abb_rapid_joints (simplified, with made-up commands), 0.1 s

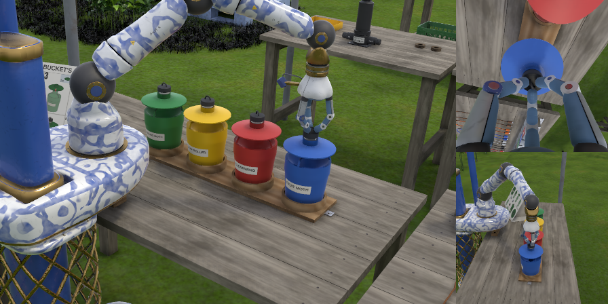R joints 34 45 -26 70 19 68 -46, 435 -426 243, 0 -1 -100, 97 -23 0, 14, tips 0 -14 144, 13 8 144, -13 8 144. Torso joints 583. Base. Camera -896 -1062 875, 74 50 -44, 58 -81 4
MoveAbsJ [34.0,45.2,-25.5,69.9,18.6,68.4,-46.2], v10, fine, tool0;
g_MoveTo 13.7;
Set_thumb [0.0,-14.4,144.3];
Set_index [12.8,8.1,144.3];
Set_middle [-12.6,8.0,144.4];
Set_torso [583.0];
Set_base [0.0,0.0,0.0];

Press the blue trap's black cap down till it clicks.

MoveAbsJ [34.1,46.5,-25.2,70.2,18.9,67.4,-46.3], v80, fine, tool0;
g_MoveTo 36.6;
Set_thumb [0.0,-28.5,149.3];
Set_index [23.8,13.0,149.3];
Set_middle [-25.6,13.9,149.5];
Set_torso [581.1];
Set_base [0.0,-0.1,0.0];
